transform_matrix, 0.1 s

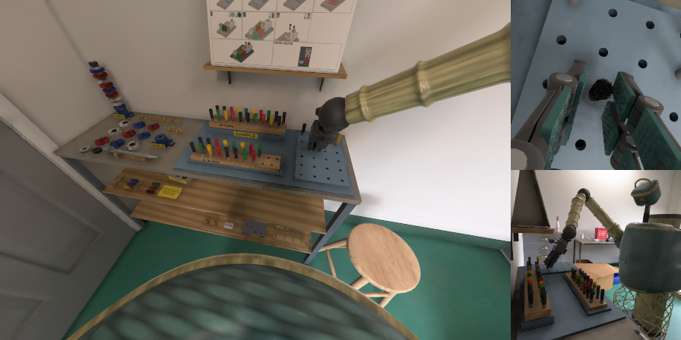R 708 -77 63, 55 2 -84, 5 -100 0, 25. Base. Camera 128 20 486, 66 17 -73, 25 -97 0
matrix: 0.837 0.046 0.546 0.708 0.039 -0.999 0.024 -0.077 0.546 0.001 -0.838 0.063; gripper: 0.025
base: 0.000 0.000 0.000

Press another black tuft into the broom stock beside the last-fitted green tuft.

matrix: 0.836 0.046 0.547 0.709 0.039 -0.999 0.025 -0.077 0.548 0.000 -0.837 0.062
